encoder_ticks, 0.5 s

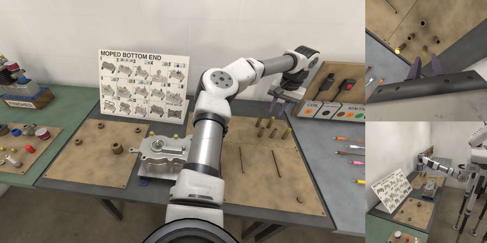R joints -1 103 100 60 73 88 -27, 814 -315 928, 0 0 -100, 51 86 0, 26. Torso joints 595. Base. Camera 251 10 1389, 70 8 -71, 12 -99 0
2039,3224,3187,2728,2881,3054,1745,26,595,0,0,2048

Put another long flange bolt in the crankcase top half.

2046,3200,3200,2727,2895,3031,1741,26,595,0,0,2048
